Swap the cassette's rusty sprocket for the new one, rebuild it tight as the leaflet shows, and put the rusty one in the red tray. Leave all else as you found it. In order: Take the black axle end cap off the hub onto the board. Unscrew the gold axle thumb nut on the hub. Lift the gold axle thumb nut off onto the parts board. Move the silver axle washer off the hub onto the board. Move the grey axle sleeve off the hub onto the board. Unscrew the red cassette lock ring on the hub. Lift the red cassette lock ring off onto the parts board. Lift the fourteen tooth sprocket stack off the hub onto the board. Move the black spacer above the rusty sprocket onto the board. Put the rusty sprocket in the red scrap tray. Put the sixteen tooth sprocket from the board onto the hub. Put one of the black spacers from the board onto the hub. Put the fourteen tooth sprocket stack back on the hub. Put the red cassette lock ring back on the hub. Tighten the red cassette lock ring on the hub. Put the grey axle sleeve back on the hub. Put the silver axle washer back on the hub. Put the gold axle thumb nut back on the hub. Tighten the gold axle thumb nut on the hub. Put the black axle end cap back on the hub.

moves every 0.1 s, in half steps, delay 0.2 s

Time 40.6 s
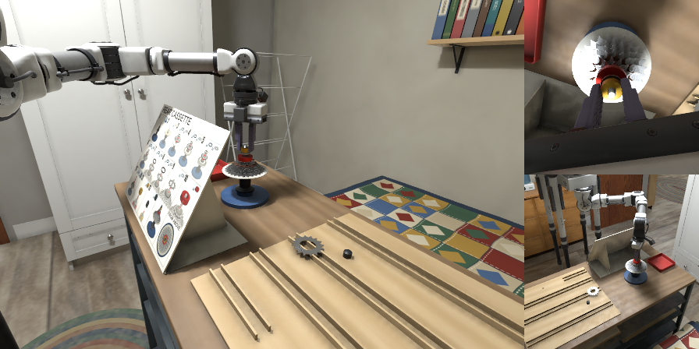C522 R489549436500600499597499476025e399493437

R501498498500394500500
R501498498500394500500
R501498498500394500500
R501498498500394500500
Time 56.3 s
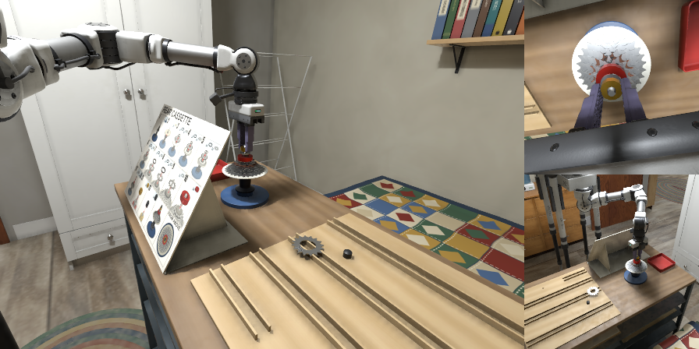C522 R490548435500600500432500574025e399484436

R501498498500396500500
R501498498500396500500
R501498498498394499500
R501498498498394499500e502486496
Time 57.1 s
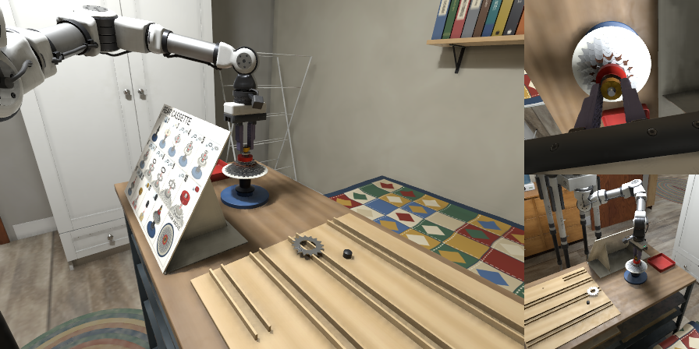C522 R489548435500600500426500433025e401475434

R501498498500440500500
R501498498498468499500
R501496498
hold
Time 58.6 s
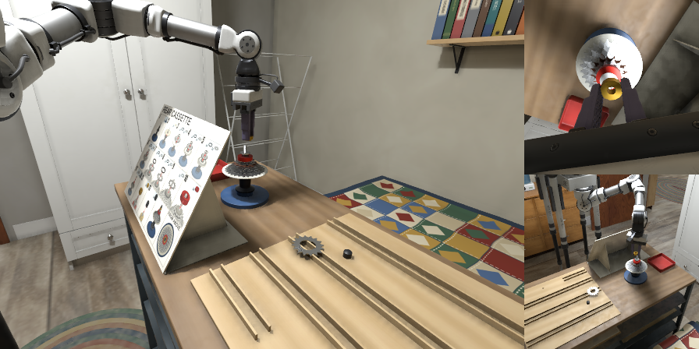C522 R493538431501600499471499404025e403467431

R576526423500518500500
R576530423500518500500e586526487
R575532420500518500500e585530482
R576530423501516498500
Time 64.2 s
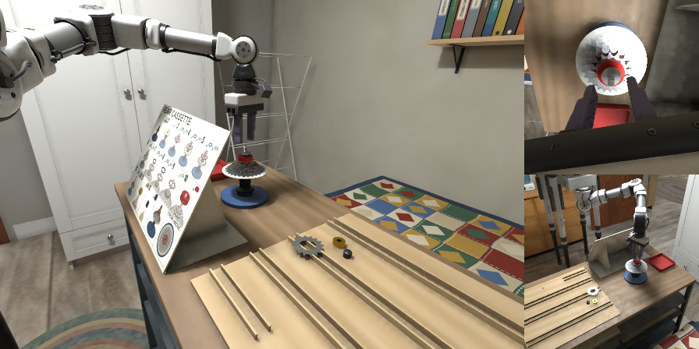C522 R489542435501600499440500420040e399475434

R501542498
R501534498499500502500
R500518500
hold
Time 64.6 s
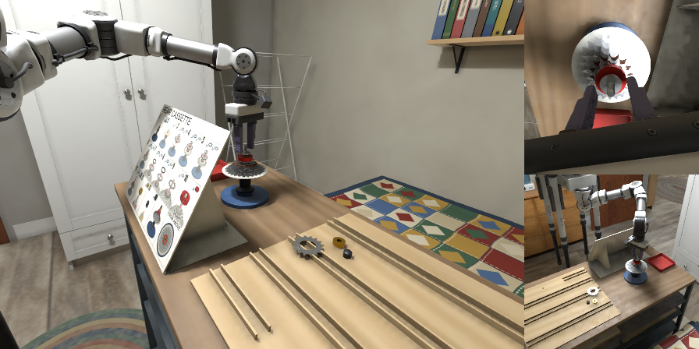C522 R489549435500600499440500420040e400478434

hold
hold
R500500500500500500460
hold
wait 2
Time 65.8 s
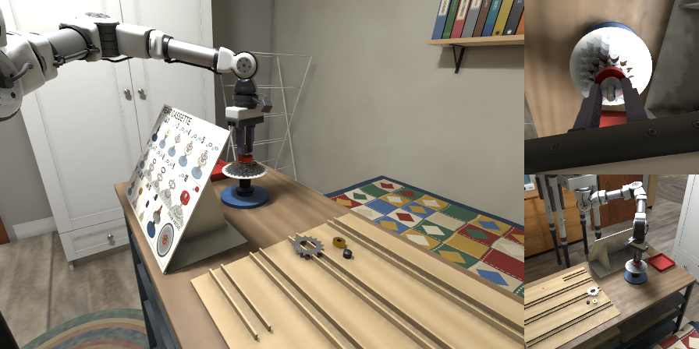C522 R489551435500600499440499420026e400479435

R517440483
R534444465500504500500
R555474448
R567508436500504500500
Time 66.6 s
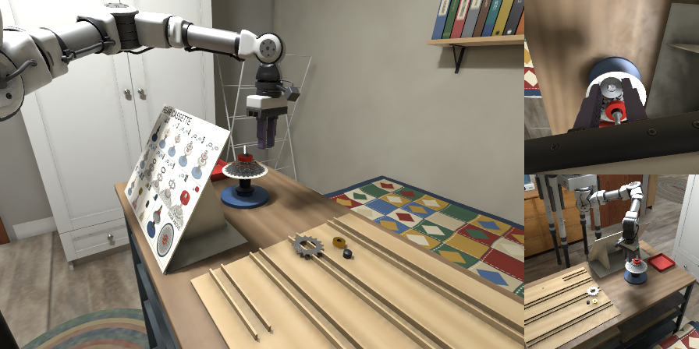C522 R506543419500600499437499423026e415474431

R571536432500506500500
R570538433
R569540433501504498500
R566546434501506498500
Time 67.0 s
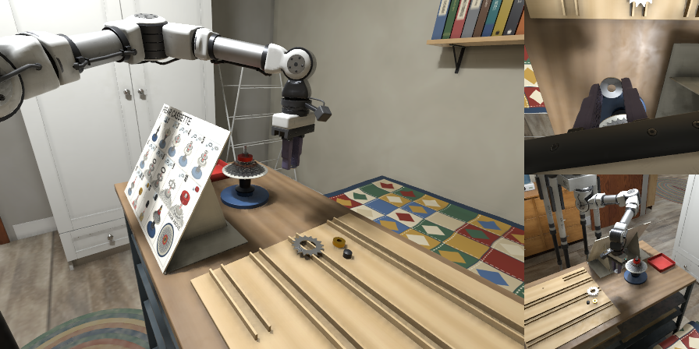C522 R521551404499600499433499425026e433479427

R561558440501506498500
R550570448500506500500
R538582460500506500500
R525588474499506497500
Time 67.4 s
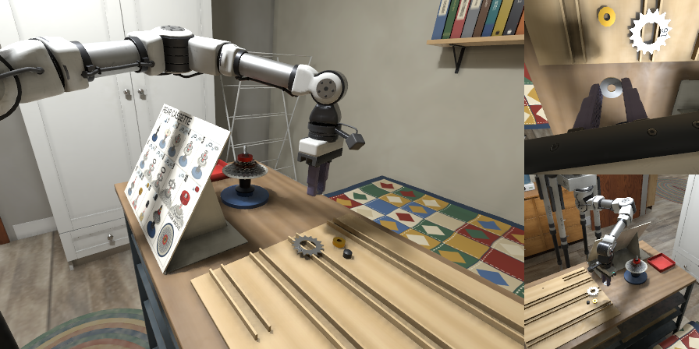C522 R535562391500600500431500428026e449486419

R513580486
R504566495
R501546498
R500530500
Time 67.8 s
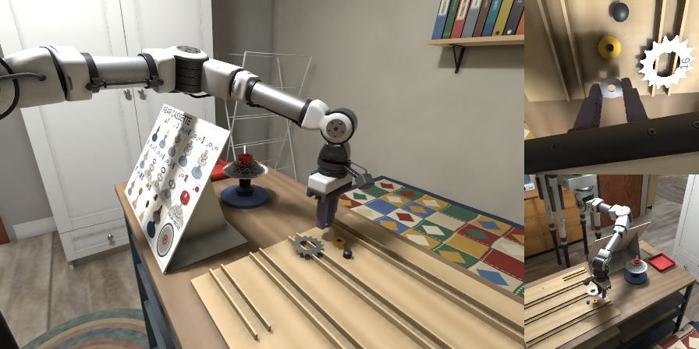C522 R540579386500600499428500430026e457496414

R500514500
hold
R500500500
hold
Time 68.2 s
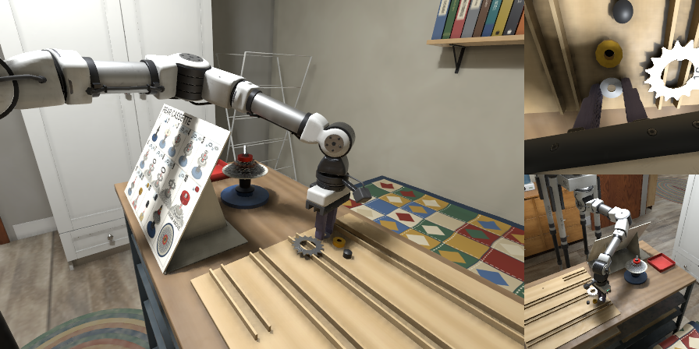C522 R540585386501600499429500430026e458500414

R500500500500500500515
R500500500500500500511
hold
hold
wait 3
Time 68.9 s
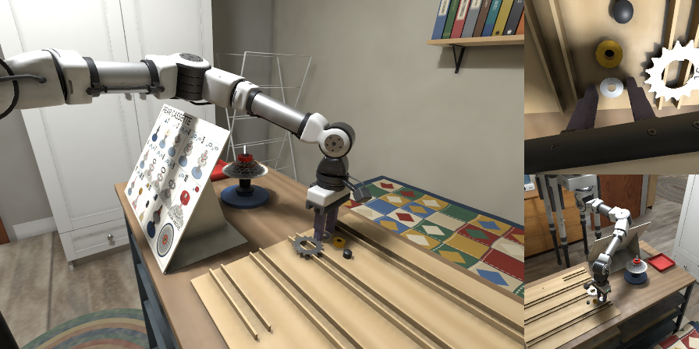C522 R540585386501600499429500430037e458500414

hold
R499476502
R499448502
R496420505500498500500
R490406513500496500490
R474406528500496500500
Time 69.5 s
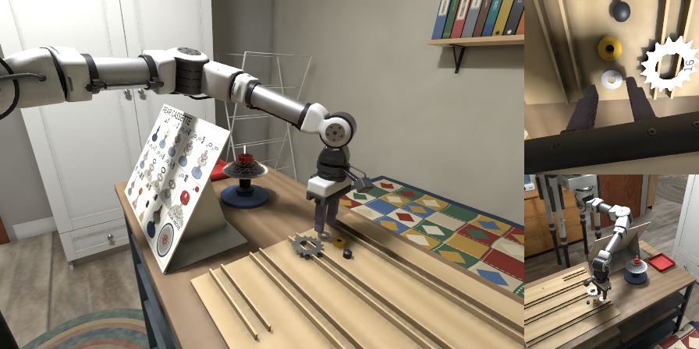C522 R540578386501600499429500430037e457497414

R458416542499494502500
R444430554499494502500
R436442563499494502500e427466539
R431454567500494500500e422476539
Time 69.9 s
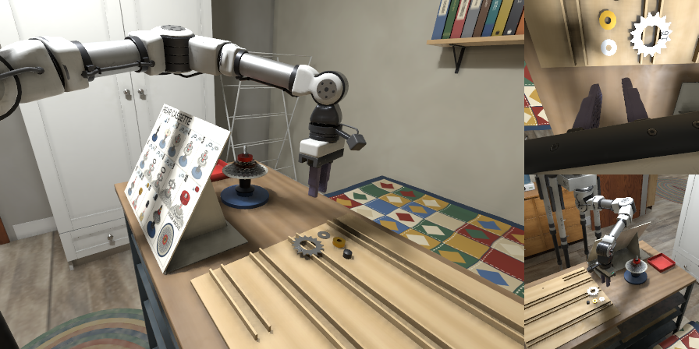C522 R533558393501600499431500427027e450486419

R430460571500494500500
R430462571499496502500
R428462570499496502500
R428464570499494502500
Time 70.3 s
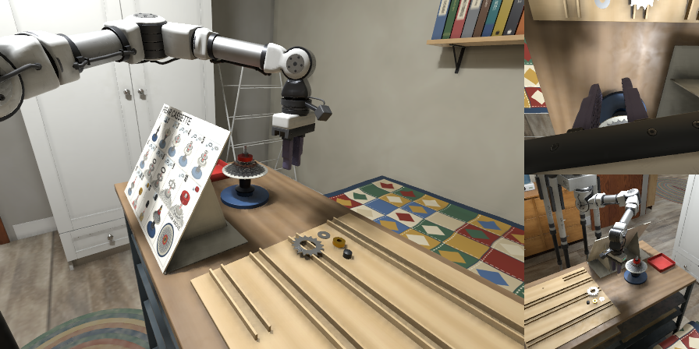C522 R518548407501600499434500425027e433479427

R428464570500494500500
R428466570500494500500
R428472570501494503500
R436486563501496503500
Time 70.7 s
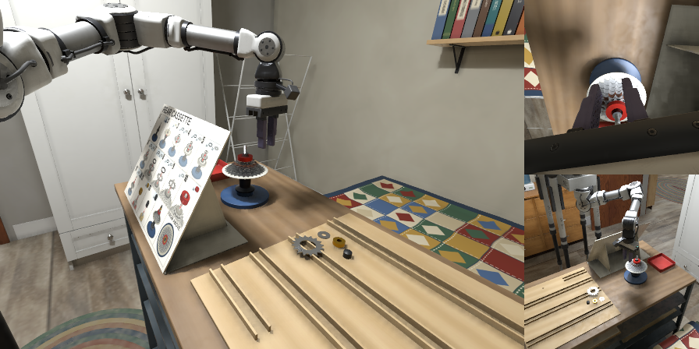C522 R502540422501600499437500422027e415474431

R448504551500496500500
R470520530e470520508
R490528511e492520507
R499520502
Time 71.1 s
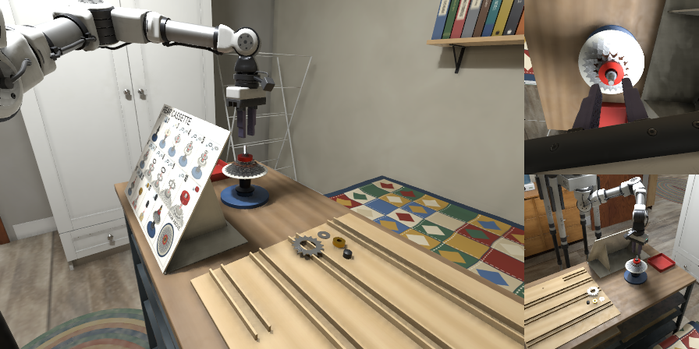C522 R490538435501600499440500420027e400472433

R501508498
hold
hold
R502524501
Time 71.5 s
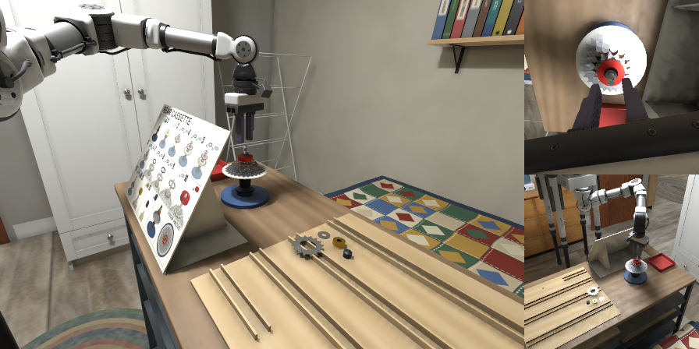C522 R489542435501600499440500420027e399475434

R503548499
R501552498
R500540500
R500520500
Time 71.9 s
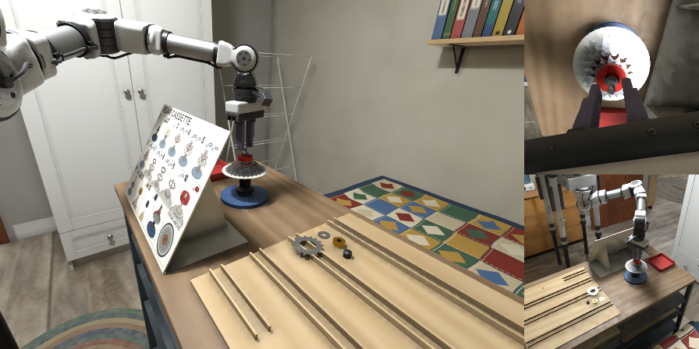C522 R490548435500600499440500420027e400477434

R500506500
hold
R500500500500498500472
hold
hold
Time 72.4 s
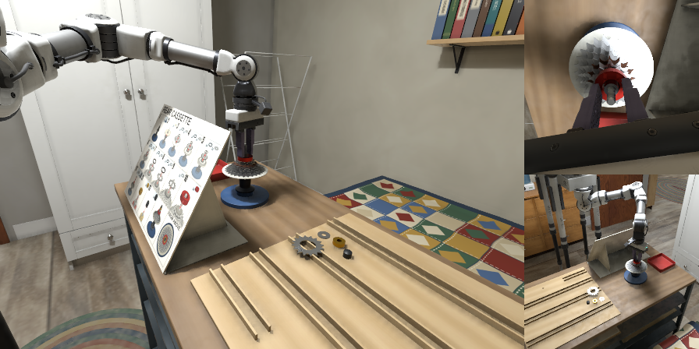C522 R489552435500600500440500420027e400479435

hold
hold
hold
hold
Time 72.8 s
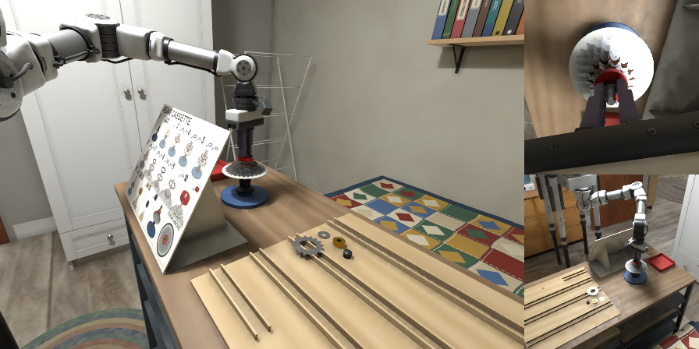C522 R489552435500600500441500419015e400479435

hold
R500476500
R500448500
R504424495499502502500
R514418484
R538442456500504500500
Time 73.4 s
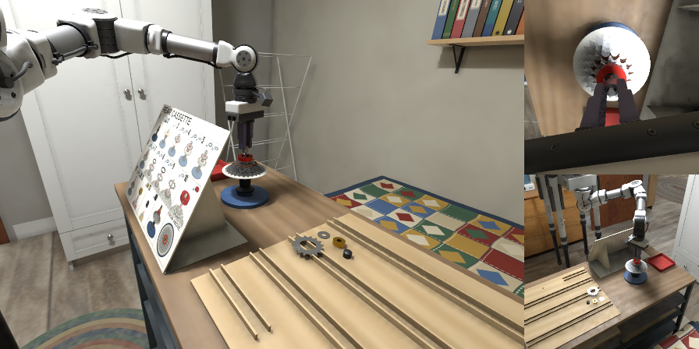C522 R490545435500600500441500419015e400477434

R559474435
R569500422500504500500
R570514420500504500500
R569520422498504499500e577514487
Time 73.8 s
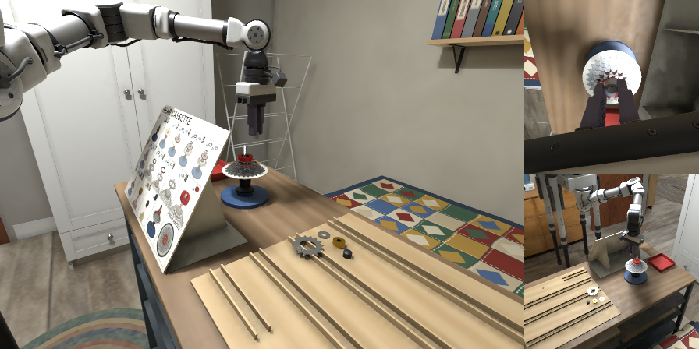C522 R499535425500600500439500421015e407470432

R569520422498504499500e576518484
R567520421501504498500e578516479
R567520421501504498500
R569520422500504500500
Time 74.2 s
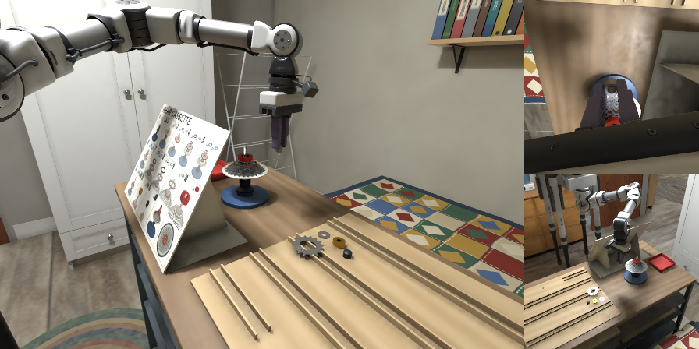C522 R514539408500600499436499423015e424473428

R568522424500504500500
R569522422501504498500
R567520421501504498500
R567520421500504500500
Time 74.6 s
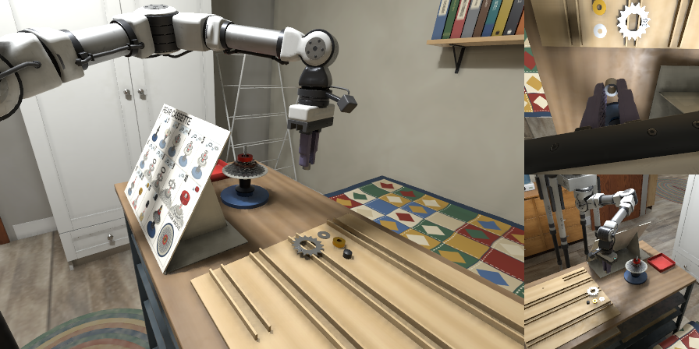C522 R529543391500600499434499425015e442476421

R567524423500504500500
R565534426501504498500
R561544429501506498500
R552564440
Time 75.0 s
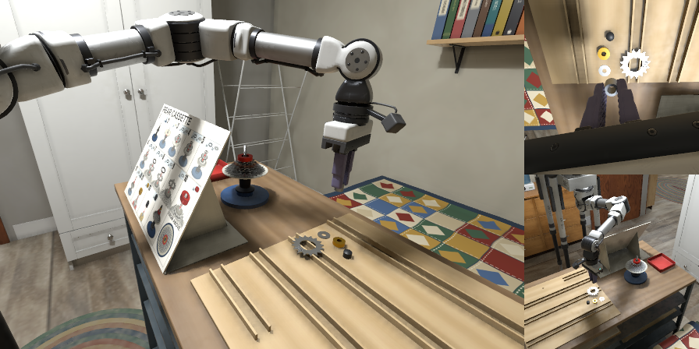C522 R543548374499600499432499427015e459480409

R542580451499504497500
R529592467499504497500
R517594482500504500500
R509584491500504500500
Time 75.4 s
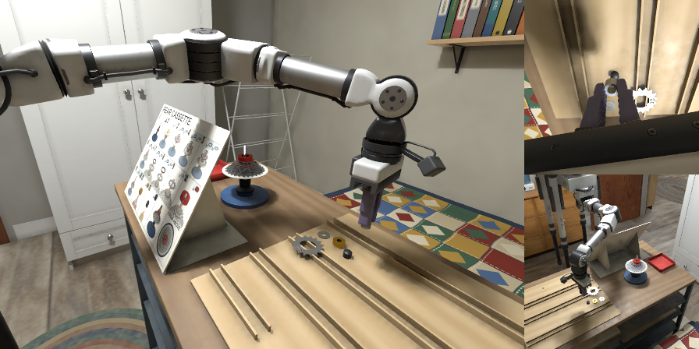C522 R554563361500600499430499429015e471489397

R502568496
R500548500
R500530500
R500514500
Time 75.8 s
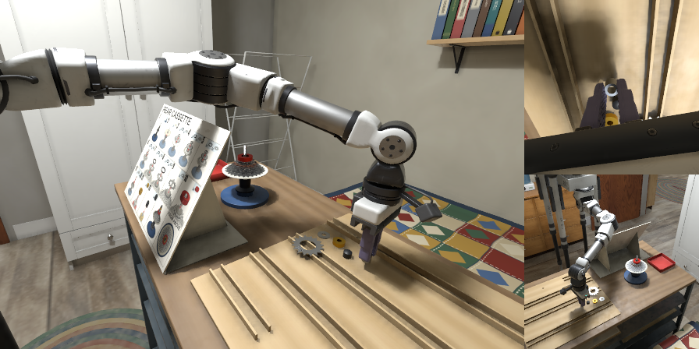C522 R556580360500600499428499430015e475499393

hold
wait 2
R500502500
R500506500
R500506500
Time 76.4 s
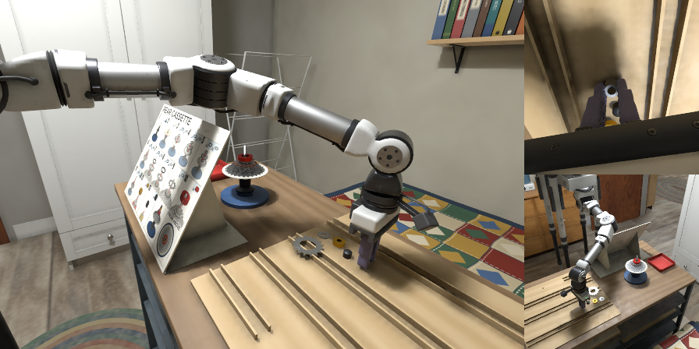C522 R556583360500600499428499430015e475501393

R500506500
R500506500
R500506500
R500506500
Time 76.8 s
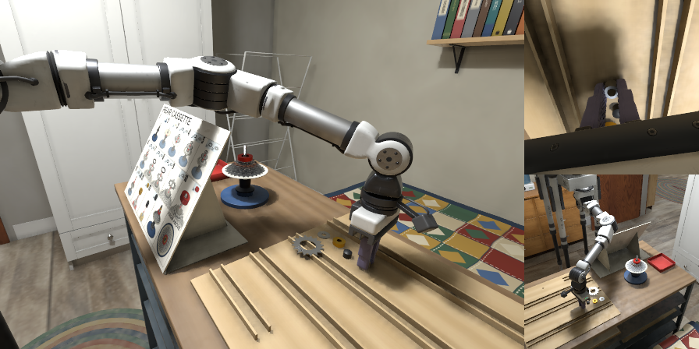C522 R556584360500600499428499430015e475502393

R500508500
R500500500
hold
hold
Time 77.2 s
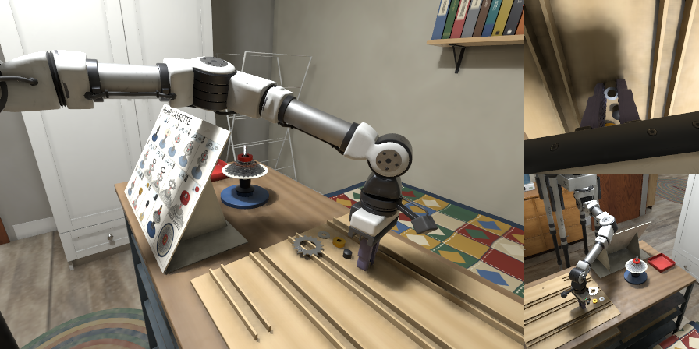C522 R556584360500600499428500430015e475502393

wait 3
R500500500500500500515
R500500500500500500510
hold
hold
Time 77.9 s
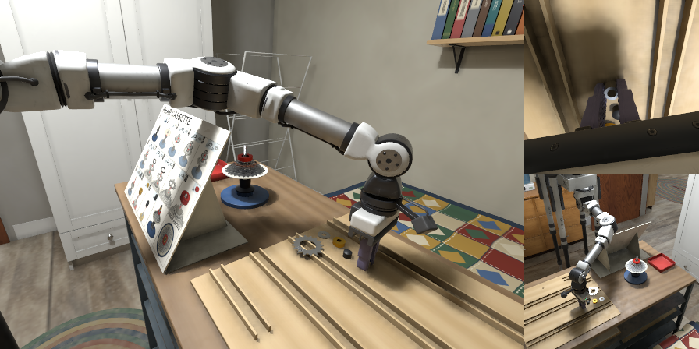C522 R556584360500600499428499430015e475502393

hold
hold
hold
hold
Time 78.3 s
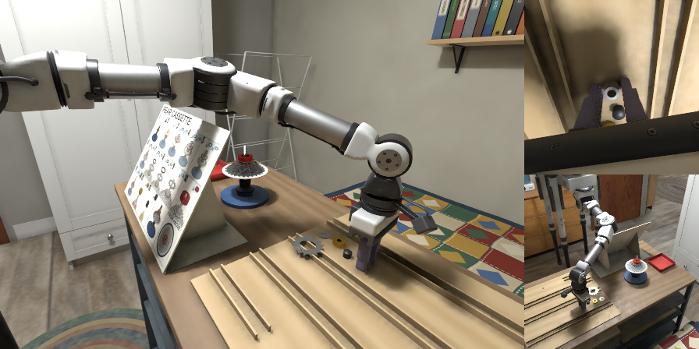C522 R556584360500600499428499430025e475502393

R500474500
R500448500500506500500
R499430502500536500500
R499426502500568500529
R497426507500586500500
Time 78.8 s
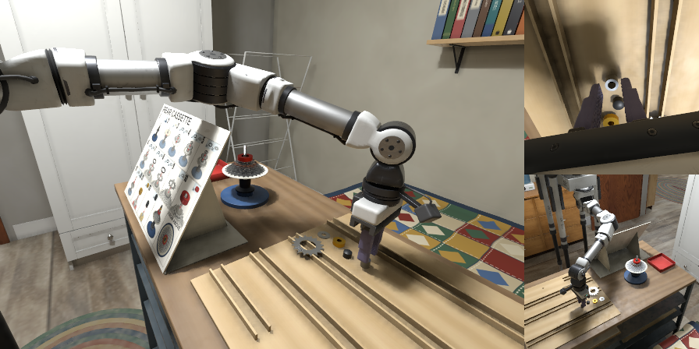C522 R556577360500600499425500434025e475499393

R490428513500592500500
R482432520500594500500
R475438530500592500500
R467448538500592500500
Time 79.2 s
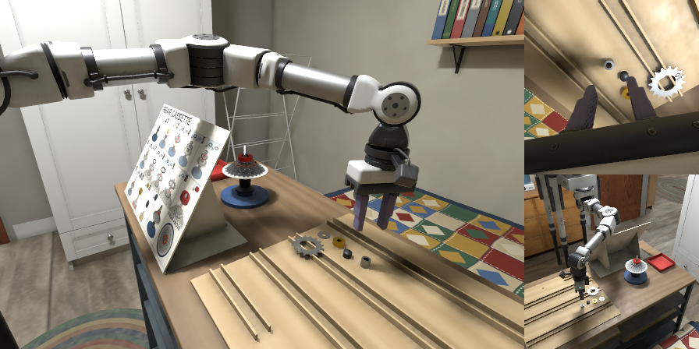C522 R554561362501600499400500493046e472492396

R461458546499594502500
R457466551499594502500
R454476551500594500500
R453482553500594500500
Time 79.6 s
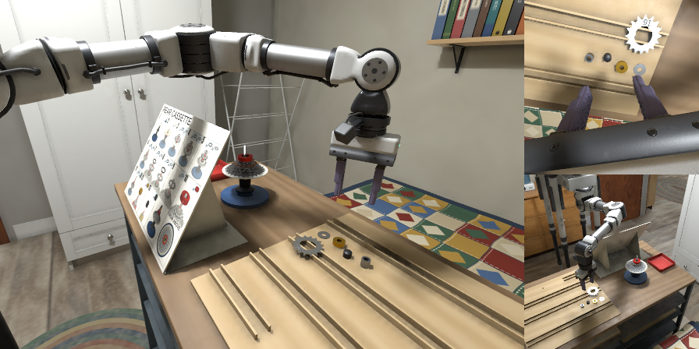C522 R546550370500600499419501558054e465486405

R452484555500592500500
R452486557500592500500
R452486555499594502500e448512542
R452488555499594502500e447512539
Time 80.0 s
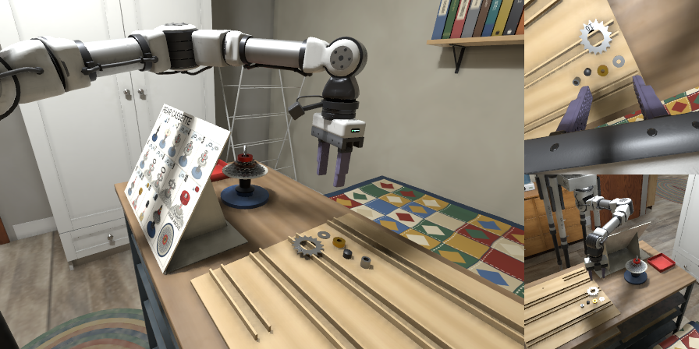C522 R536546382501600499475501597054e454485415

R452488555500594500500
R450486556500594500500
R451486554500594500500
R452486555500592500500
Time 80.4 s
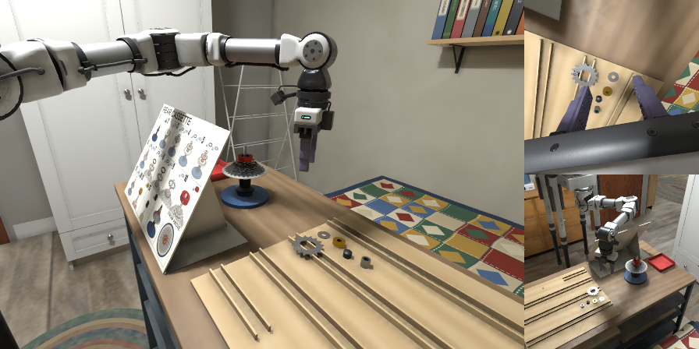C522 R525543394501600499544500590054e442486424

R452486555502592501500
R452488555502594501500
R452488555499594502500
R452486557499594502500
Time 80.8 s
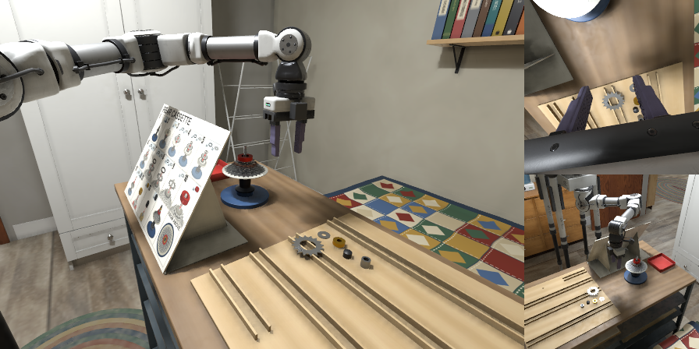C522 R515540406501600499591499541054e429487430

R452486557500594500500e444512516
R450488556500594500500e445514514
R452488555500594500500e448512511
R452490555502594501500e449512510
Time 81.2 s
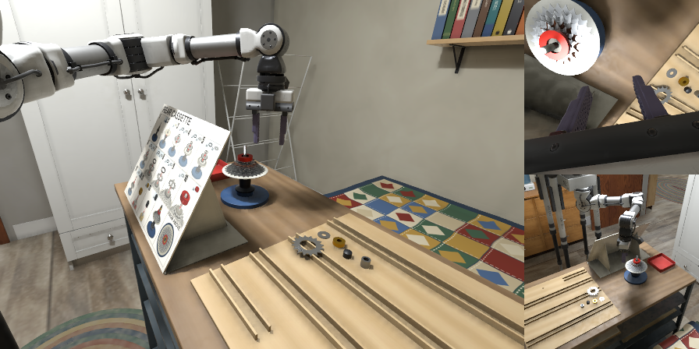C522 R504538418501600499596499472054e417489434

R452494555502592501500
R453506553500590500500
R458516547500582500500
R473526529500552500500
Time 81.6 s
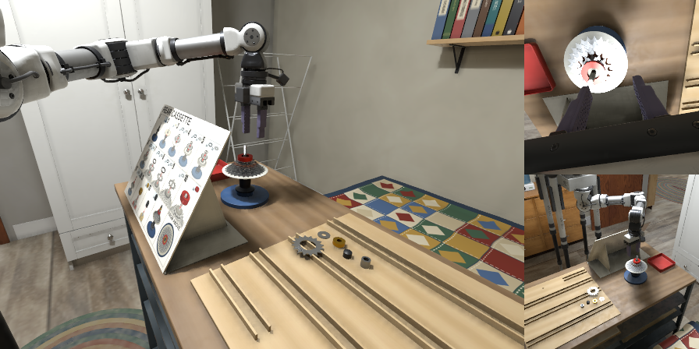C522 R494536430500600499556499417054e406492437

R490530511
R499522502
R500508500502500501500
hold
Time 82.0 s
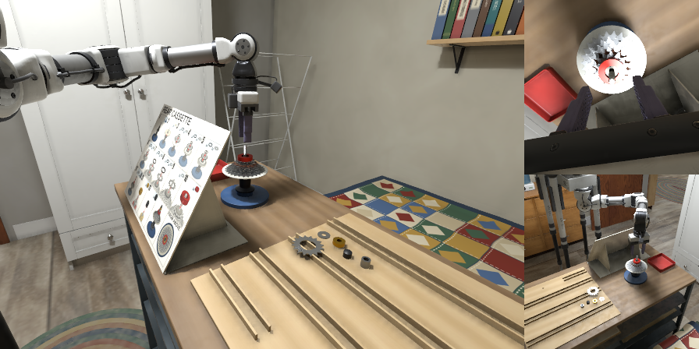C522 R489541435500600499527499404054e400496437

hold
Re498490499
Re495470497
R500500500e495458496
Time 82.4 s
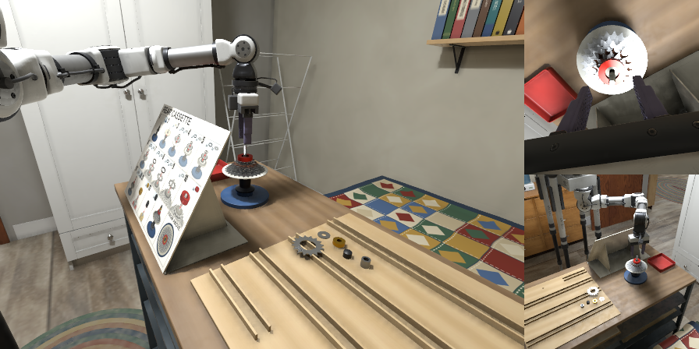C522 R489542435500600499527499404054e400496437

Re495462496
hold
hold
hold
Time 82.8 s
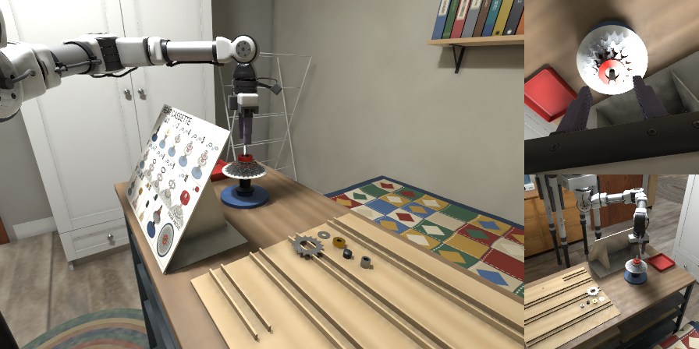C522 R489542435500600499527499404054e399489437

R501518498
R502538496498500499500
R502548496
R501548498
